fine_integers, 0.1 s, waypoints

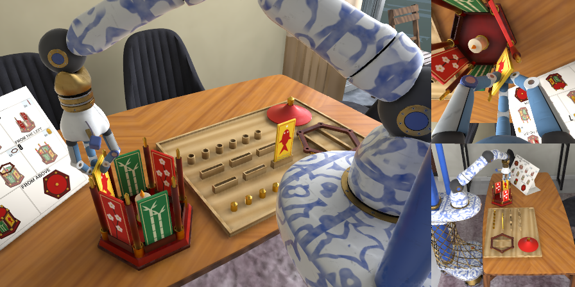R 445 417 927, -1 -1 -100, 51 86 -1, 0, tips 0 -11 145, 5 4 144, -5 4 145. Base. Camera -162 483 1366, 71 -42 -57, -52 -86 -1
44515,41694,92737,-8222,-30298,209,23,0,-1146,14509,501,428,14430,-483,403,14502,0,0,0

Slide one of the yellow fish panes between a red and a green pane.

44820,41728,91865,-8077,-30293,-169,3469,0,1604,12633,-2481,-1532,11445,2611,-1586,11305,-1,3,2
